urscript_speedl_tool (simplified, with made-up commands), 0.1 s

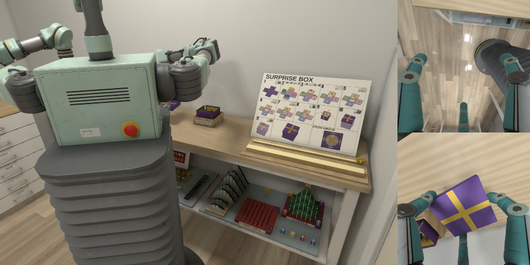R -181 422 1216, 6 100 3, -15 -2 99, 105, tips 0 -65 147, 49 27 147, -53 29 147. L -566 287 1043, 0 100 0, 100 0 9, 142, tips 0 82 147, 71 -41 147, -71 -41 147. Base. Camera 1342, -2 44 90, 100 4 0

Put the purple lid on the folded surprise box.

right: speedl(in_tool([-0.223, -0.074, -0.025, 0.00, -0.13, 0.17]), a=5)
right: rq_move(94)
right: set_thumb([0.000, 0.000, 0.000])
right: set_index([0.000, 0.000, 0.000])
right: set_middle([0.000, 0.000, 0.000])
left: speedl(in_tool([0.000, 0.000, 0.000, 0.00, 0.00, 0.00]), a=5)
left: rq_move(0)
left: set_thumb([0.000, 0.000, 0.000])
left: set_index([0.000, 0.000, 0.000])
left: set_middle([0.000, 0.000, 0.000])
set_base([0.000, 0.000, 0.00])
